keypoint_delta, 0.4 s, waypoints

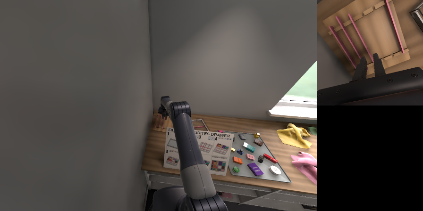R 57 731 686, 1 100 7, 94 2 -33, 18. Base. Camera 825, 0 64 77, 100 0 0

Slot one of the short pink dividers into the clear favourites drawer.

R460510514494500499506500509 B501501500
